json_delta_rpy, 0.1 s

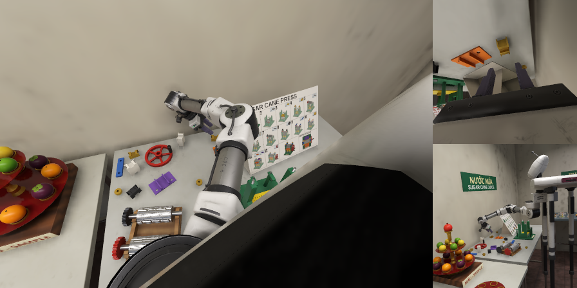R 749 -360 91, -29 -57 -77, 86 -50 5, 44. Base. Head -34 49. Camera 235 -44 659, 54 -37 -75, -57 -82 0

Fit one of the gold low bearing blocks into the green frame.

{"arm": {"position": {"x": 1.1, "y": -1.9, "z": -0.7}}}
